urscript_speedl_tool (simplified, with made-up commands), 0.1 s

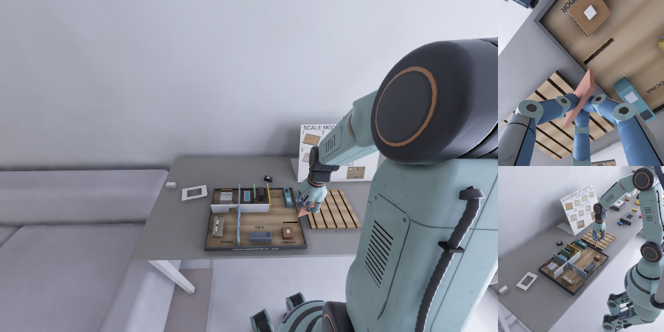R 231 578 370, 3 100 -1, -32 2 95, 2, tips 0 -12 146, 6 5 145, -6 5 145. Base. Camera 692, 0 69 72, 100 0 0

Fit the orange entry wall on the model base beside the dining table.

speedl(in_tool([0.157, -0.011, 0.044, 0.06, 0.02, 0.91]), a=5)
rq_move(255)
set_thumb([0.000, 0.000, 0.000])
set_index([0.000, 0.000, 0.000])
set_middle([0.000, 0.000, 0.000])
set_base([0.000, 0.000, 0.00])
